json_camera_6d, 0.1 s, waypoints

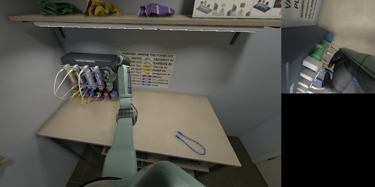R -309 -154 773, -94 -15 30, 8 76 64, 10, tips 23 36 128, 24 77 130, 8 53 85, -14 49 77. Base. Head -54 43. Camera 756, 0 -73 -68
{"arm": {"position": [-0.309, -0.154, 0.773], "rotation": [0.324, -0.629, 0.707, 0.077, 0.762, 0.643], "gripper": 0.010, "thumb": [0.023, 0.036, 0.128], "index": [0.024, 0.077, 0.130], "middle": [0.008, 0.053, 0.085], "ring": [-0.014, 0.049, 0.077]}, "base": [0.000, 0.000, 0.000], "head": [-0.944, 0.749]}

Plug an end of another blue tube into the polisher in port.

{"arm": {"position": [-0.309, -0.154, 0.772], "rotation": [0.324, -0.629, 0.707, 0.078, 0.762, 0.643], "gripper": 0.010, "thumb": [0.023, 0.036, 0.128], "index": [0.024, 0.077, 0.130], "middle": [0.008, 0.053, 0.089], "ring": [-0.014, 0.049, 0.079]}, "base": [0.000, 0.000, 0.000], "head": [-0.955, 0.749]}
